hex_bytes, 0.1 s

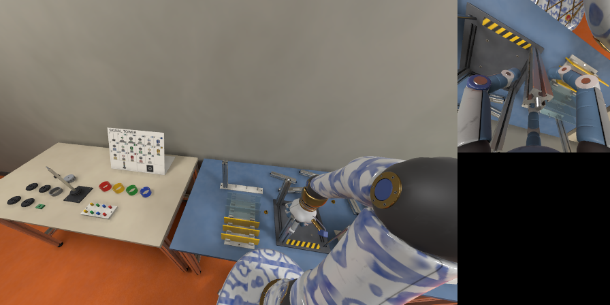R 273 643 273, -2 100 0, -99 -2 16, 50, tips 0 -32 146, 30 16 147, -29 16 146. Base. Camera 854, 0 67 74, 100 0 0

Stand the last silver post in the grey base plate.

7DB8356D9800800800A74800800800800800800800800800800800800
